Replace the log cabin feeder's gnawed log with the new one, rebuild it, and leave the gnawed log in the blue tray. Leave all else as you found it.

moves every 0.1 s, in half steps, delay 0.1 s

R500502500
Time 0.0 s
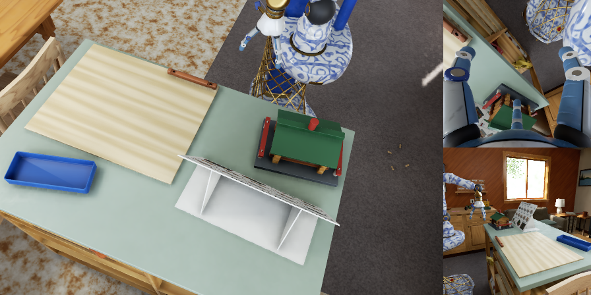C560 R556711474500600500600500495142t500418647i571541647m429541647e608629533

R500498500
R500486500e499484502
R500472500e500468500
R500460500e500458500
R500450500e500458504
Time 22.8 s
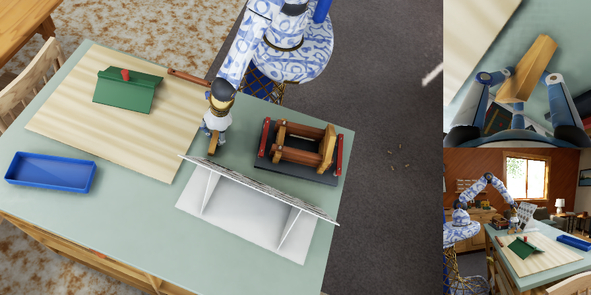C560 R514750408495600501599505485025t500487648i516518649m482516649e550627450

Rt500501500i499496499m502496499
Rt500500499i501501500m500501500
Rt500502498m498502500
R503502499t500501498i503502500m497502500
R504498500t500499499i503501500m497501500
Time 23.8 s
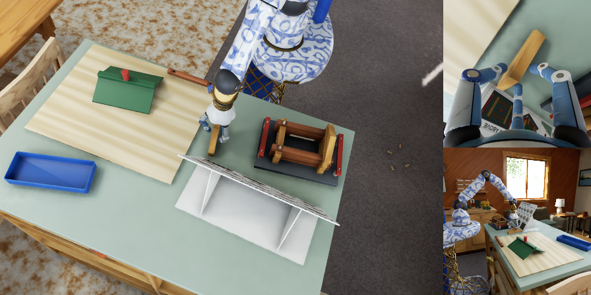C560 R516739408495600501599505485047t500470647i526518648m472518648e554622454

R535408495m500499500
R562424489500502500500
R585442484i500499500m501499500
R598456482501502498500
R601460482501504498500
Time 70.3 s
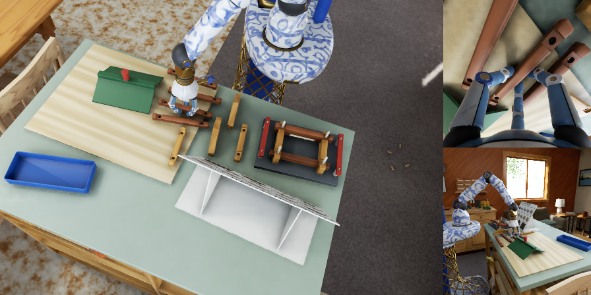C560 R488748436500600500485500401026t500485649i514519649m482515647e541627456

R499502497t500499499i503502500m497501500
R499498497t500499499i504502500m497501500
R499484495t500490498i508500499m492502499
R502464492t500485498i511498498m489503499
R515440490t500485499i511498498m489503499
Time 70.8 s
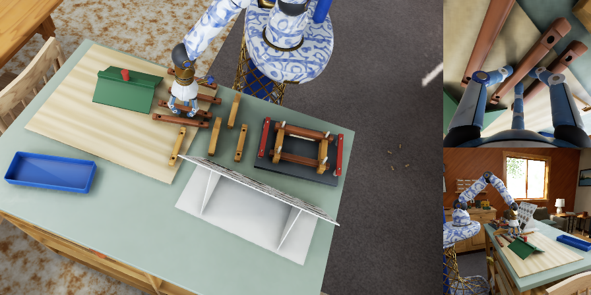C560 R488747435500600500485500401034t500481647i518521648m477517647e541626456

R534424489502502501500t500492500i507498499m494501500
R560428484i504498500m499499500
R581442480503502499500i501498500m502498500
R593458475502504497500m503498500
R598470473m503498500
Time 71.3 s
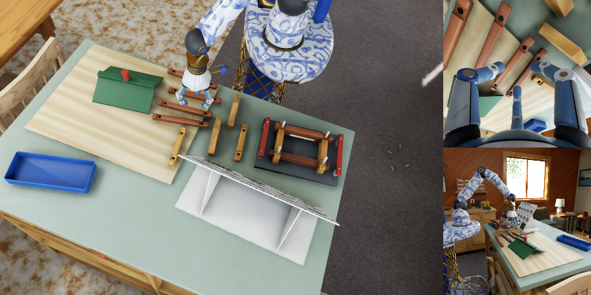C560 R500729431499600501484501401052t500467646i529517647m469518647e555615462

R604480472503502499500
R604486472503502499500
R605492470
R605496470502502497500
R605500473
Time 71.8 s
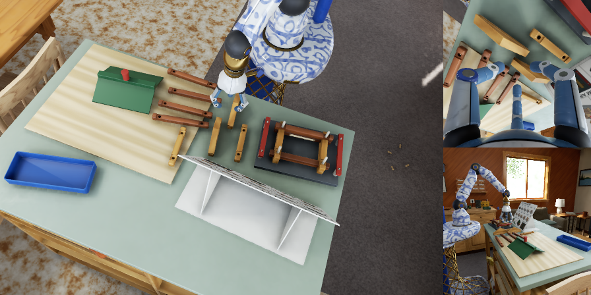C560 R527723423499600502481502402050t500467646i529517647m471516647e570609468

R605504473501502498500
R605506473501504498500
R605508470e542502499
R604510472501502498500
R604514472501502498500
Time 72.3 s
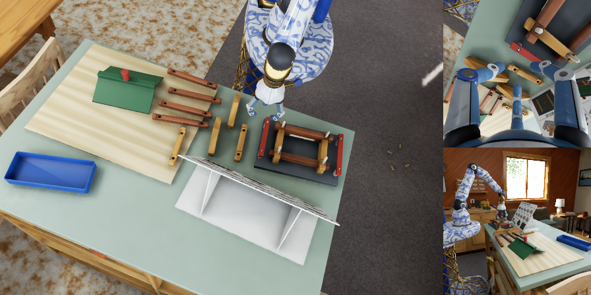C560 R555723415500600503479503402050t500467646i529517647m471516647e581608469

R604516472501502498500
R602518471501502498500
R593526475501502498500
R581534480501502498500
R549546487
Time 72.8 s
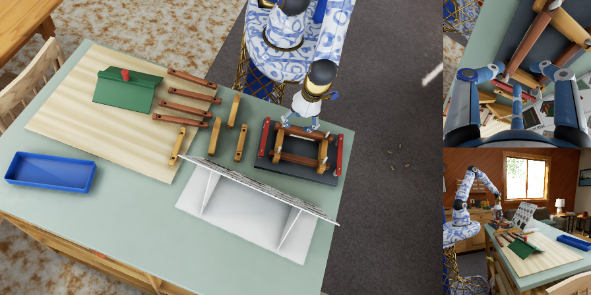C560 R583728408500600505477505403050t500467646i529517647m471516647e591611465

R516552496
R500544504
R499530509
R500514507
hold
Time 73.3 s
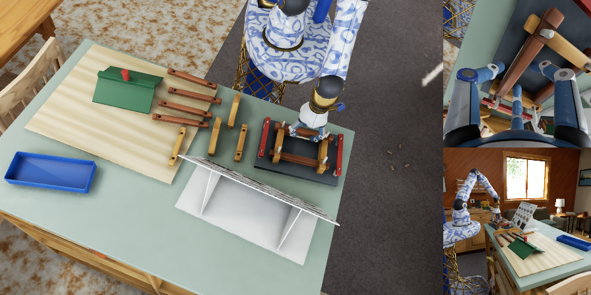C560 R589738407501600505476505403050t500467646i529517647m472516647e595616458

hold
Rt500509500i491495500m509495500
Rt500508503i492495501m508496501
Rt500508503i492495501m508495501
Rt500510502i492495500m508495500
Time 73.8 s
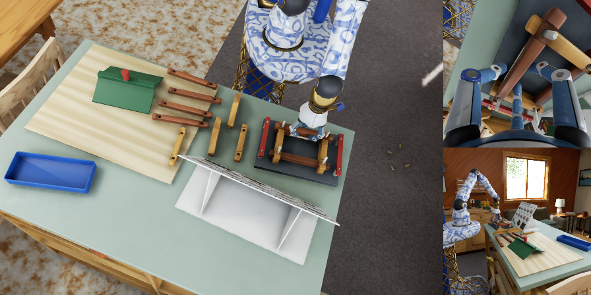C560 R589739407501600505476505403038t500473647i524514647m477514647e595616458

Rt500514498i491494499m508494499
Rt500514497i491492498m509493498
Rt500518494i494493498m507493498
Rt500519493i496493498m505493498
Rt500521491i497493498m503493498
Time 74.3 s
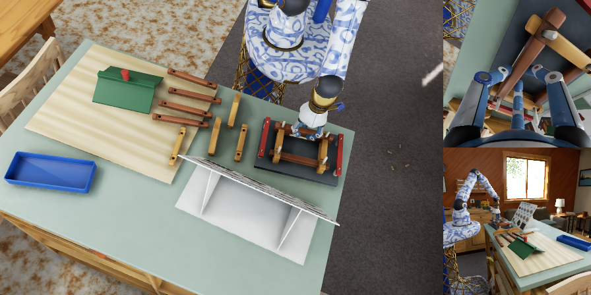C560 R589739407501600505476505403025t500482650i517513649m483513649e595616458

hold
hold
R500488500
R500470500
R499452502
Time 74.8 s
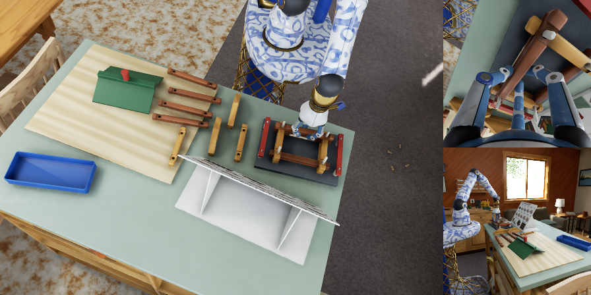C560 R589737407501600505477505403025t500484650i518515649m483515649e595615459

R497440501
R493434508
R485440519
R464484542500500500500
R446532561497500501500
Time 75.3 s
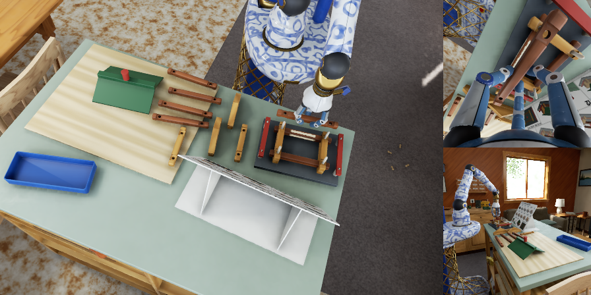C560 R587721410501600504477504403025t500485649i518516649m483515649e591609470

R436558572
R438562573499500502500
R439564571498500503500
R443566567496500502500
R452570555
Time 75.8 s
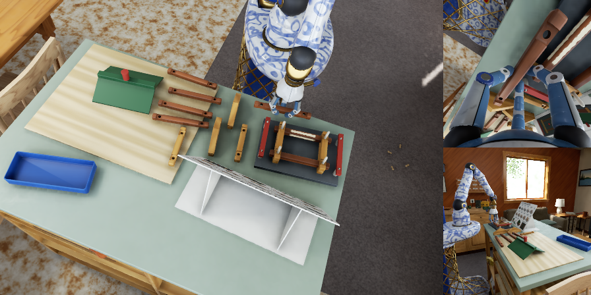C560 R570736429500600502477502403025t500485649i518516649m483516649e585607472

R464572542
R481558521
R493540508
R499520502
hold
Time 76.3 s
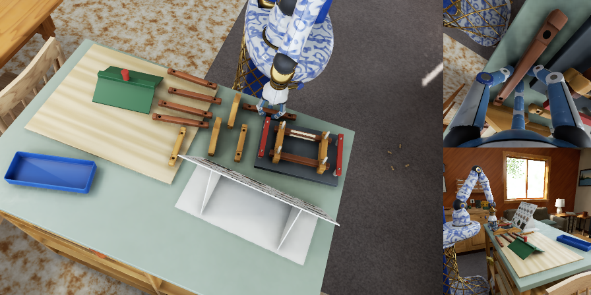C560 R564750437500600501476501403025t500485649i518516649m483515649e578612461

Rt500512495
Rt500518492
Rt500516493i497494499m503494499
Rt500506498i499497500m501497500
R499506497t500499500i501500500m499500500
Rt500498500
R500504496t500498500i502501500m498501500
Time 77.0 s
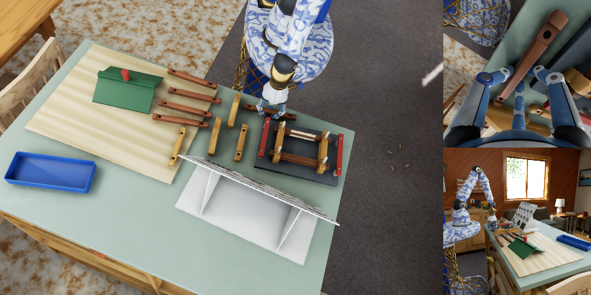C560 R564750437500600501477501403026t500484650i518517649m483517649e578612461

Rt500498499i503501500m497501500
R499500497t500494498i506502499m494502499
R499486495498498499500t500488497i511502498m489501498
R498468492499494502500t500486498i512502498m488502498
R501454491499482502500
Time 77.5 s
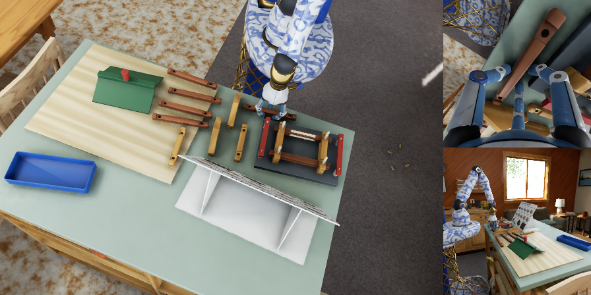C560 R564749436500600501477501403038t500476648i523518648m477517648e578611462

R508446491500470500500i503500500m497500500
R512444486502462501500i499498500m501498500
R518446480502460501500
R527452474502462501500
R532458468502462501500
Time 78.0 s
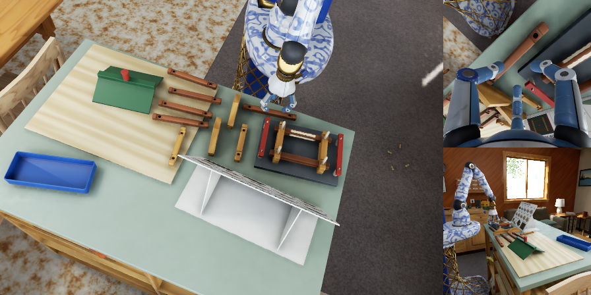C560 R566734432499600500504500400052t500467647i530517647m471517647e581605476

R538464462501460503500
R540472458502460501500
R544478456502462501500
R545484454500462500500
R545490454500462500500e520508481
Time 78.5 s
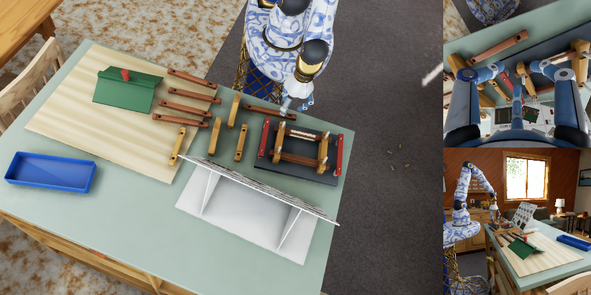C560 R576725422497600501540502408051t500467647i529517647m471517647e583604478

R545494454500462500500
R548498453502462501500
R548500453502460501500
R546504452500460500500
R546506452500462500500
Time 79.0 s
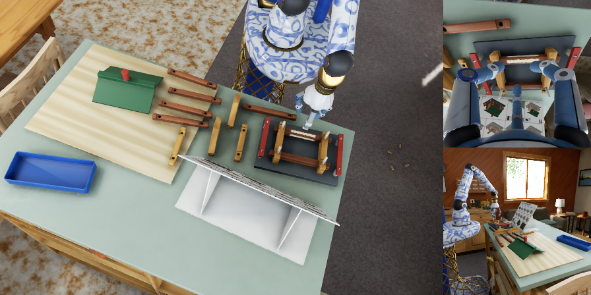C560 R589723409496600502570504428051t500467647i529517647m471517647e589608470

R546510452500462500500
R546514452500460500500
R544518456501462498500
R543522458501462498500
R534534464500466500500
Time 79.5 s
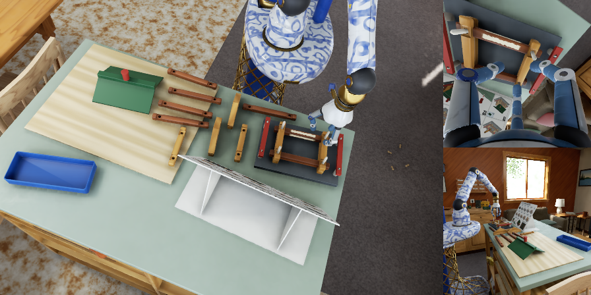C560 R601725396495600502591505458051t500467647i529517647m471517647e593614460

R524546475500474500500
R514558487500486500500
R502560497
R495548501
R492532502
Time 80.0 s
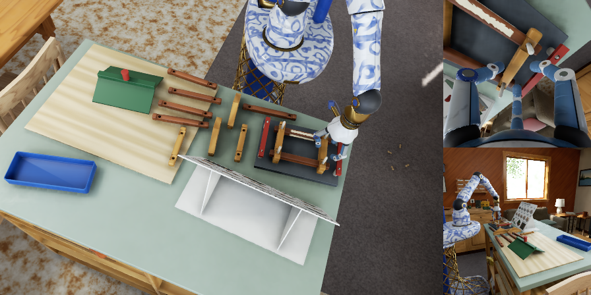C560 R607737391495600502597506477051t500467647i529517647m471517647e596623450

R494516503
hold
hold
hold
Rt500510500i491495500m509495500
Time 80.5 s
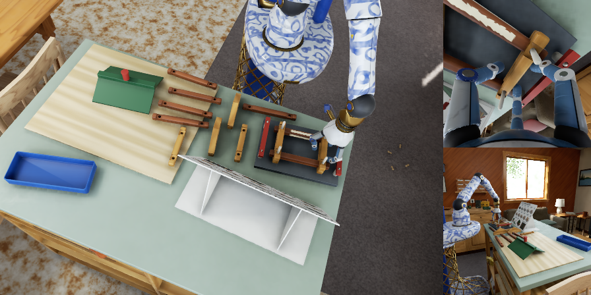C560 R605741391495600501597505477051t500467647i529517647m471517647e596624449

Rt500508503i492496501m508495501
Rt500508503i492495501m508495501
Rt500510501i491495499m509495499
Rt500514498i491494498m510494498
Rt500515497i490493498m510493497
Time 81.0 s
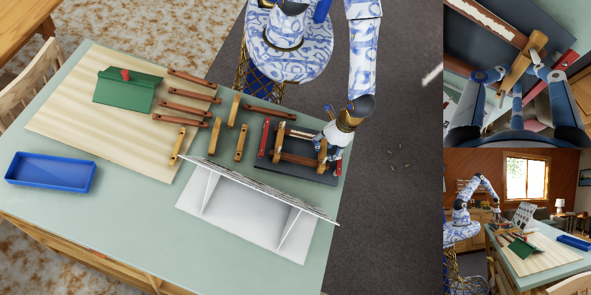C560 R606741391495600501597505477028t500479649i519512648m481512648e596624449

Rt500517496i491491498m510491497
Rt500518494i491489496m510488495
Rt500522491i490485493m510485493
Rt500526487i492483493m508483493
hold
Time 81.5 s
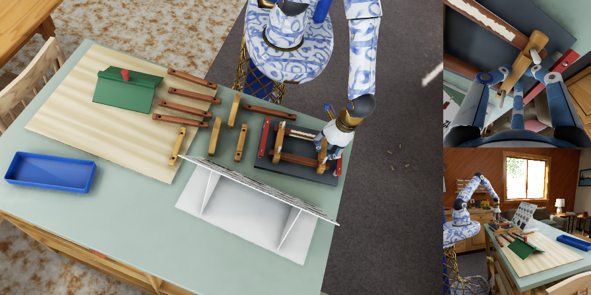C560 R605741391495600501597505477022t500482651i516512648m485512648e596624449

hold
R503502495t500513494i499495497m500496498
R505500491t500521490i500493497m500493497
R504496493t500526486i500490496m499490496
R502488497i498486495m500486495
R500470500t500526485i495483494m502485495
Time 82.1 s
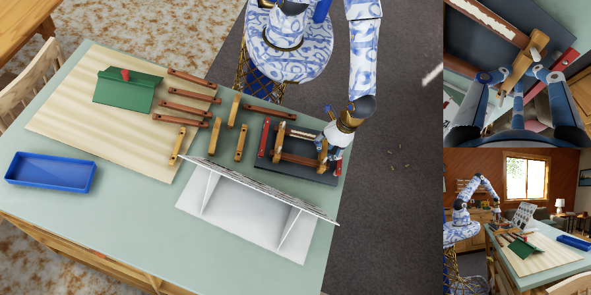C560 R606741391495600502597506476023t500483650i517513647m484513647e596624448

R498454503t500526485i493482494m504484496
R498442503
R496434502
R485424503
R466422506
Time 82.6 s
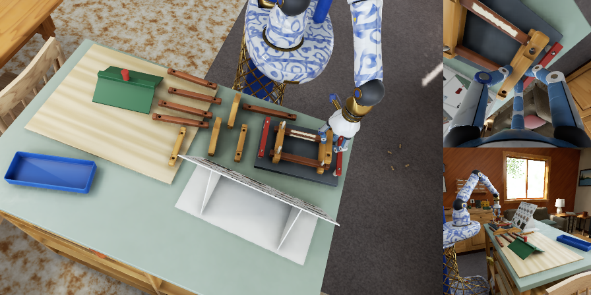C560 R605726391495600501597505477022t500483649i516513647m485513647e594618455

R434440510
R407462513
R394480515
R391490518
R389498517
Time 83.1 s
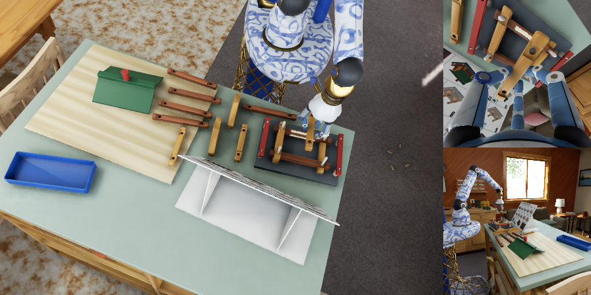C560 R584713394495600501597505477022t500483649i516513647m485513647e585611464

R387504516e471494511
R390510515e472498505
R393512514e469500501
R391512513
R391516513
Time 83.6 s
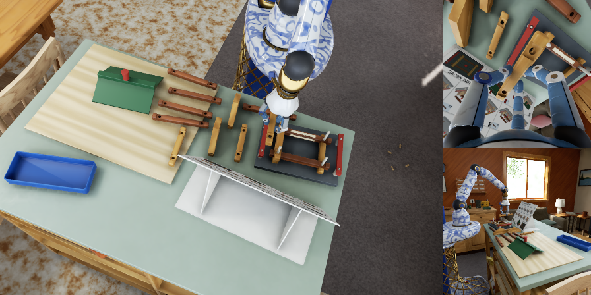C560 R554715399496600501597505477022t500483649i516513647m485513647e576610465

R389518512
R389520512
R392522512
R393524510
R391526509
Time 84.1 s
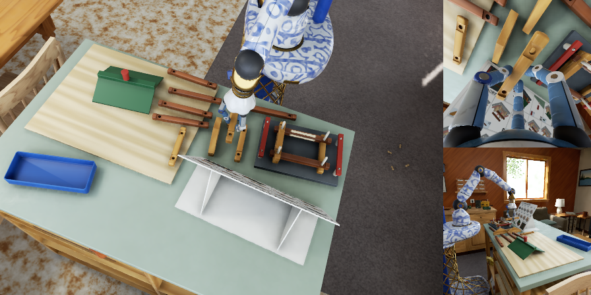C560 R525719402496600502597505477022t500483649i516513647m485513647e564613461

R391528509497500501500
R393530505
R394532504
R395536502
R396540500
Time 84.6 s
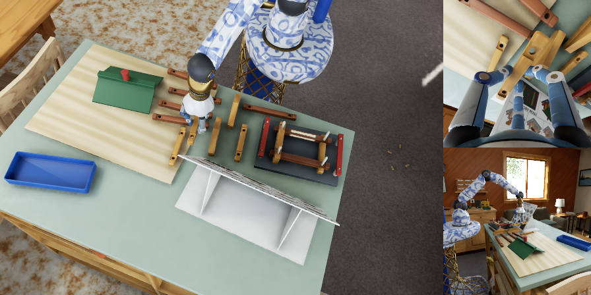C560 R496727404496600501597504477022t500483649i516513647m485513647e548623456

R398546492e441566475
R407554486
R430566478499500502500
R458572473
R481560480
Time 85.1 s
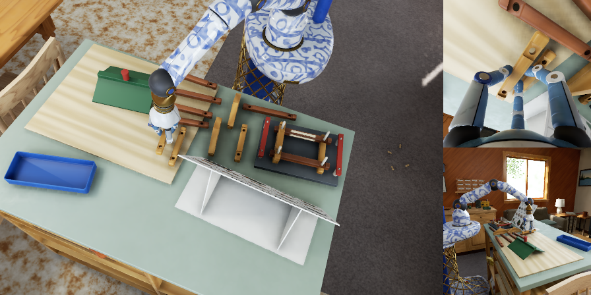C560 R472741401496600502597504477022t500483649i516513647m485513647e531642449

R496540491
R501518498
hold
hold
hold
hold
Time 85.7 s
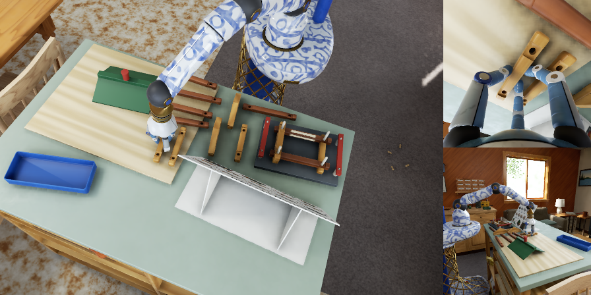C560 R471748400496600501597505477022t500483649i516513647m485513647e528650447

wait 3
R502502501t500505499i499498500m500498500
R503502499t500499500i499500500m501500500
Ri501500500m499500500
R503502499t500499499i502500499m498500499
Rt500499499i503500499m497500499
R503498499t500498499i503501500m497501500
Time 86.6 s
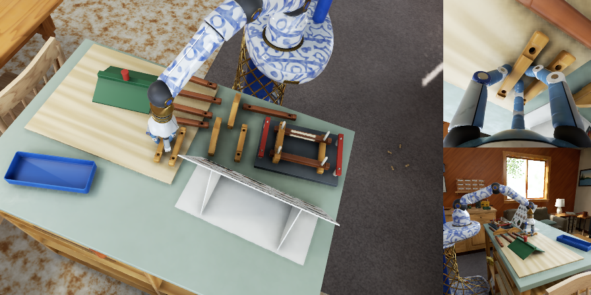C560 R471748399496600501597505477026t500480650i517514647m484514647e529649447

R505482499t500490498i509503500m491503500
R511464497t500487497i512504500m488504500
R523440500t500489498i511504500m488504500
R536424502t500495499i506502500m494501500
R556426502i501499500m499499500
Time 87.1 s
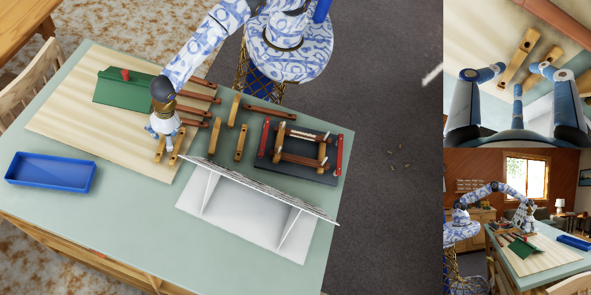C560 R474740399495600501597505477050t500468647i529518647m472518647e532643448

R577438503i498498500
R592452500
R601464501e568442514
R606476501
R607484502t500501500
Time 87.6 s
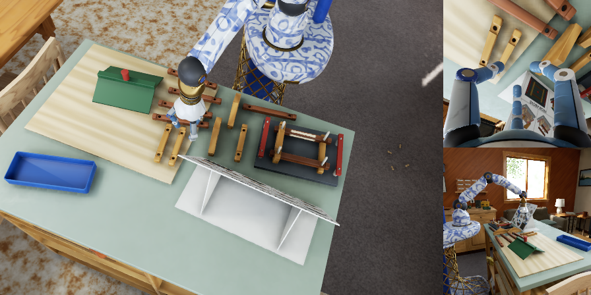C560 R495724399495600500597505477051t500466647i529517647m471517647e547626453

R607492502
R607496502
R607498502503500499500
R607502502
R608506500
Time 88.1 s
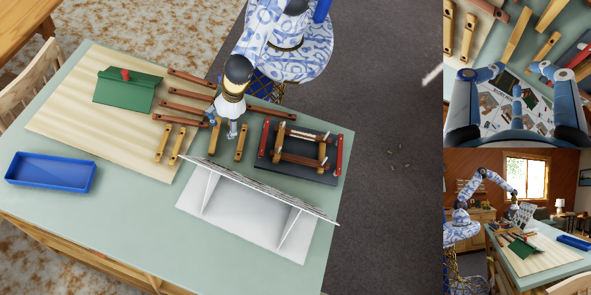C560 R523721399495600501597505477050t500467646i528517647m471517647e562616458

R607510499
R606512501
R607516502
R605520502
R600526502
